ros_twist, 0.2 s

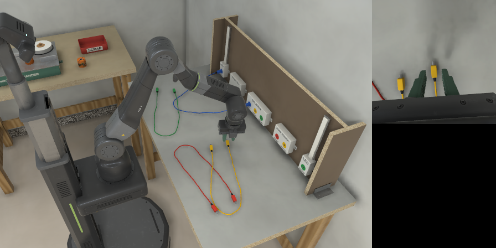R 570 -87 863, 7 23 -97, 96 -29 0, 30. Base. Camera 9 -954 1902, 28 68 -68, 93 -38 0

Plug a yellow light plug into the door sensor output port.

twist: {linear: {x: 0.000, y: -0.001, z: -0.097}, angular: {x: 0.00, y: 0.00, z: 0.00}}
gripper: {position: 0.030}
cmd_vel: {linear: {x: 0.000, y: 0.000}, angular: {z: 0.00}}
